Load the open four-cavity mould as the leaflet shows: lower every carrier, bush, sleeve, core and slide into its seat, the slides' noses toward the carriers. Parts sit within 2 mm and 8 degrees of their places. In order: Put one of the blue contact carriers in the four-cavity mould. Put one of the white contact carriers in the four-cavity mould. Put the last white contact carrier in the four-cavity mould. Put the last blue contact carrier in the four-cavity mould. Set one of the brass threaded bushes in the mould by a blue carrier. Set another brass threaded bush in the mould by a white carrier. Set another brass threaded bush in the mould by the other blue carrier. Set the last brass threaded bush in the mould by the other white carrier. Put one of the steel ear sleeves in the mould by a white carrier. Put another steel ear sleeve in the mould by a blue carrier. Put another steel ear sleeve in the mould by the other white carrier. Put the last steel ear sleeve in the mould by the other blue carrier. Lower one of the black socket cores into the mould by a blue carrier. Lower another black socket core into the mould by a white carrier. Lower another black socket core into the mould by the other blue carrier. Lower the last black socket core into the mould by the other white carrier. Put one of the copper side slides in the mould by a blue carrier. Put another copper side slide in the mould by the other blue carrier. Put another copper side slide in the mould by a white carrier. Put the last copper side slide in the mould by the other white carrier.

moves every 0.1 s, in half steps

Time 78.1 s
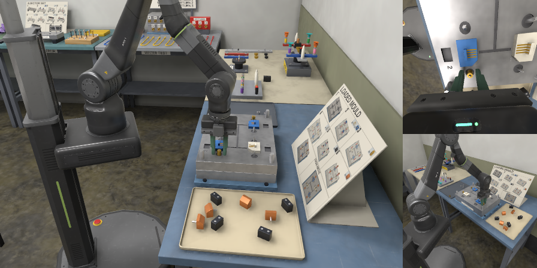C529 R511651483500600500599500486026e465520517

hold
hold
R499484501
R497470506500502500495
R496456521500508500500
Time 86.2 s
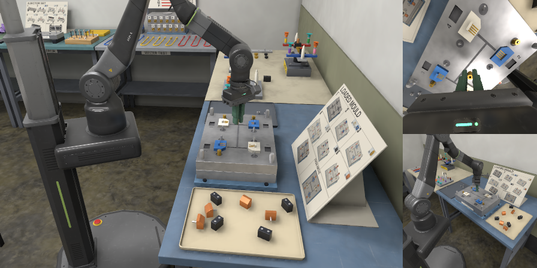C529 R530638511500600501417500445011e464517534

R531506397499534499500
R531510397497534500500
R531516400497532500500
R528518408500530500500
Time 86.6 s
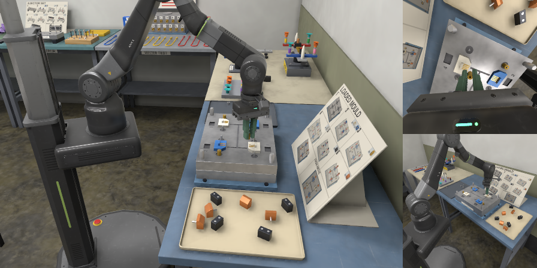C529 R536641491499600500407499464011e472524522

R524516421499526499500
R513512448499518499500
R506508475499510499500
R500504492
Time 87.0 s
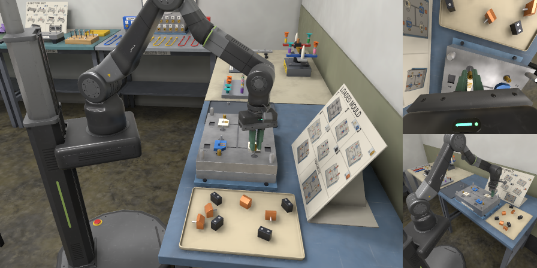C529 R540644478500600500402500478011e476529515

R500502497
R499502501
hold
hold
hold
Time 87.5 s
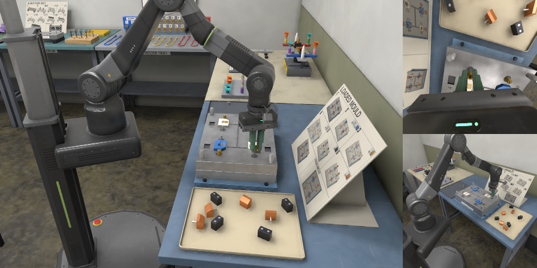C529 R540645478500600500402500478011e477529515

hold
hold
hold
R497498503
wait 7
R497500503
hold
R499504501
